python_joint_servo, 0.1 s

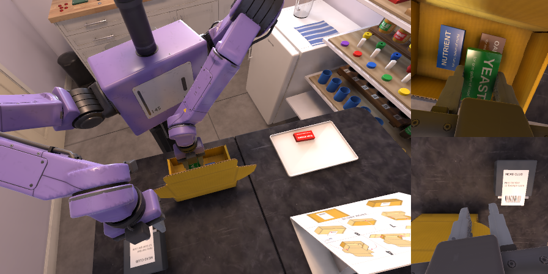R joints 159 41 36 112 -30 -85 79, 471 -221 295, 17 -3 -98, -16 -99 0, 28. L joints 139 -4 56 123 -54 -47 100, 313 -41 106, 16 -4 -99, -29 -96 -1, 43. Torso joints 839. Base. Camera 591 -117 760, -46 23 -85, 55 83 -7
right.servo_j([2.768, 0.709, 0.626, 1.958, -0.518, -1.485, 1.372])
right.gripper.move(0.028)
left.servo_j([2.423, -0.061, 0.984, 2.151, -0.940, -0.828, 1.737])
left.gripper.move(0.043)
torso.move(0.839)
base.move(0.000, 0.000, 0.000)

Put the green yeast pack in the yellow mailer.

right.servo_j([2.769, 0.707, 0.628, 1.957, -0.516, -1.486, 1.373])
left.servo_j([2.347, -0.190, 0.929, 2.084, -1.070, -0.727, 1.777])
left.gripper.move(0.035)
